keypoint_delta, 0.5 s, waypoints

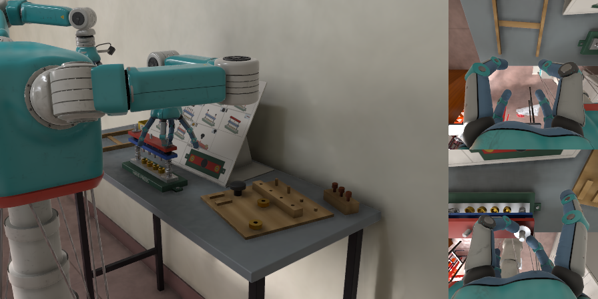R -153 385 1183, 0 100 0, -13 0 -99, 20, tips 0 -17 111, 76 0 122, 0 16 111, -76 0 122. L -448 288 1523, 0 100 0, 99 0 -12, 67, tips 0 40 123, 40 0 123, 0 -40 123, -41 0 123. Base. Camera 506, 0 32 95, 100 1 0

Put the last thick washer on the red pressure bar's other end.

R500504502498501485501501514t500505497i500500500m500492496r500500500 L500500499494500502503499503t500500500i500500500m500499500r500500500 B500500500
